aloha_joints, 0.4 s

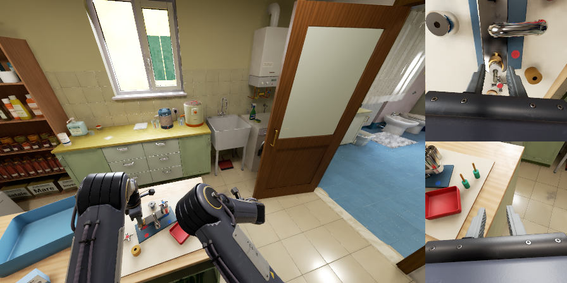R joints -48 73 -74 122 -52 -71 51, 517 -129 160, 64 43 -64, 56 -83 0, 34. L joints -13 54 -40 82 16 47 88, 542 301 106, 0 0 -100, -94 -35 0, 35. Torso joints 521. Base. Camera 63 -11 822, 85 -12 -51, -13 -99 0
[-0.227, 0.945, -0.699, 1.437, 0.280, 0.827, 1.533, 0.31, -0.834, 1.269, -1.284, 2.132, -0.911, -1.239, 0.897, 0.31, 0.521, 0.000, 0.000, 0.000]

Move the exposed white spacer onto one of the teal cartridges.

[-0.228, 0.945, -0.699, 1.435, 0.279, 0.831, 1.534, 0.14, -0.831, 1.270, -1.284, 2.131, -0.912, -1.240, 0.896, 0.31, 0.521, 0.000, 0.000, 0.000]
